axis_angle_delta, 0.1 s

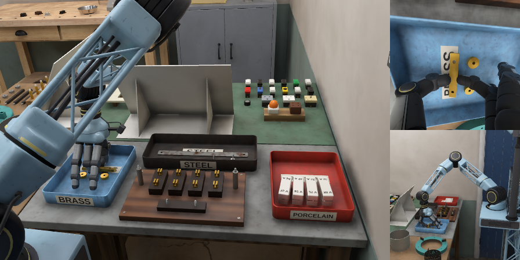R 617 90 -6, -17 -1 -98, -98 -2 17, 11, tips 0 -21 158, 30 103 173, 0 13 160, -30 96 176. Camera -278 -450 686, 84 20 -50, 20 -98 -6

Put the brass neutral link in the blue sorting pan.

position: 0.0 0.0 0.0; gripper: 1.3; thumb: 0.0 -0.1 0.0; index: 0.0 -0.1 0.1; middle: 0.0 0.1 0.0; ring: 0.0 0.1 0.0
